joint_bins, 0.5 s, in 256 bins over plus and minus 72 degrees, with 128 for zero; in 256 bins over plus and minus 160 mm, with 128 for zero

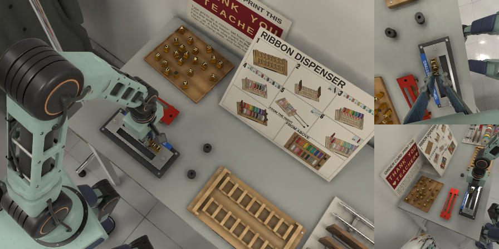R joints -13 19 2 137 -1 23 -90, 344 82 62, 1 1 -100, -97 -26 -1, 14. Torso joints 364. Camera 172 -299 1129, 25 30 -92, 81 -59 3

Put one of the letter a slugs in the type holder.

128 130 128 128 128 126 128 16 128
